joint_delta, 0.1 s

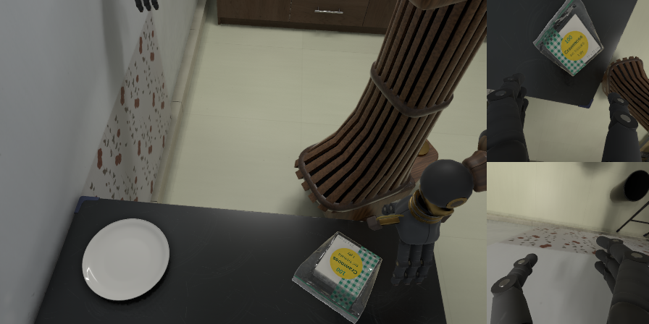R joints 43 20 56 17 -105 -87, 641 -422 969, -7 5 -100, 24 97 3, 94, tips 0 -59 145, 23 52 147, 0 52 147, -23 52 147. L joints -24 74 102 71 -69 84, 377 539 929, 1 -3 -100, -30 -95 2, 126, tips 0 76 145, 23 -74 147, 0 -74 147, -23 -74 147. Torso joints 880. Camera 808 750 1713, -22 -53 -82, -93 37 1

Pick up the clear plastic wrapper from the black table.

R495491504513477581483t500507500i500488500m500488500r500488500 L538454483480457380500
